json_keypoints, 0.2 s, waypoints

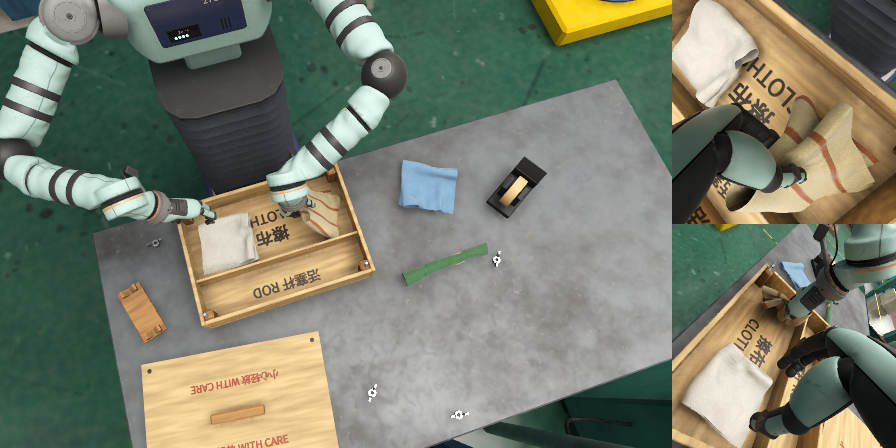R 433 -140 1043, -1 -9 -100, 17 98 -9, 50, tips 13 8 105, 17 71 105, 4 70 105. L 444 113 940, 0 64 -77, 0 77 64, 0, tips 13 -29 105, 18 -41 105, 4 -42 106. Base. Camera 859 41 2091, -29 10 -95, 30 95 1
{"right": {"points": [434.2, -129.0, 1162.4, 427.2, -174.0, 1046.0, 439.0, -105.1, 1039.8], "thumb": [12.8, 7.7, 104.7], "index": [17.4, 70.6, 105.5], "middle": [3.8, 70.5, 105.1]}, "left": {"points": [444.6, 36.7, 1032.5, 444.5, 121.2, 946.7, 444.5, 105.6, 933.8], "thumb": [12.8, -28.9, 105.4], "index": [17.7, -41.4, 105.2], "middle": [3.7, -42.0, 105.9]}, "base": [0.0, 0.0, 0.000]}

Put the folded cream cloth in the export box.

{"right": {"points": [434.2, -129.6, 1162.3, 427.2, -174.7, 1045.9, 439.0, -105.4, 1039.7], "thumb": [13.0, 7.1, 104.3], "index": [17.5, 71.5, 105.5], "middle": [3.5, 70.8, 104.9]}, "left": {"points": [442.5, -6.6, 1021.7, 442.4, 76.9, 935.0, 442.4, 61.4, 922.4], "thumb": [14.6, -52.1, 96.4], "index": [15.9, -26.8, 98.7], "middle": [4.1, -33.8, 101.4]}, "base": [0.3, -0.1, 0.000]}
